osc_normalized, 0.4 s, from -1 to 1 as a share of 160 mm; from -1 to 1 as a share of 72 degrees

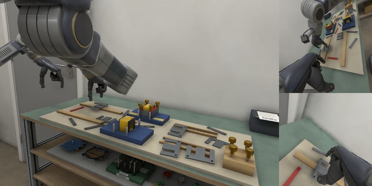R 563 126 76, 0 0 -100, 100 1 0, 46, tips 15 5 124, 15 89 125, 6 44 74, -10 40 66, -21 39 60. L 427 289 137, 0 0 -100, -65 76 0, 49, tips 15 -3 124, 15 -91 125, 6 -43 74, -10 -40 66, -21 -39 60. Base. Camera -162 -511 329, 86 45 -23, 47 -88 4

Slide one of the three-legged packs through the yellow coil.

[-0.005, -0.002, -0.196, 0.000, 0.000, 0.000, 0.04, 0.000, 0.000, 0.000, 0.000, 0.000, 0.000, 0.000, 0.000, 0.000, 0.000, 0.000, 0.000, 0.000, 0.000, 0.000, 0.000, 0.000, 0.000, 0.000, 0.000, 0.000, -0.03, 0.000, 0.000, 0.000, 0.000, 0.000, 0.000, 0.000, 0.000, 0.000, 0.000, 0.000, 0.000, 0.000, 0.000, 0.000, 0.000, 0.000, 0.000]
